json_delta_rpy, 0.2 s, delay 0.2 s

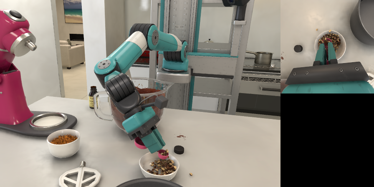R 854 -88 89, 20 61 -77, 96 -27 3, 9. Camera 1377 -13 418, -92 -22 -32, -23 97 1

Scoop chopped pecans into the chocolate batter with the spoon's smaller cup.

{"arm": {"position": {"x": -11.6, "y": -8.9, "z": 35.7}, "rotation": {"roll": -0.3, "pitch": -0.9, "yaw": -2.5}, "grip": 0.00}}
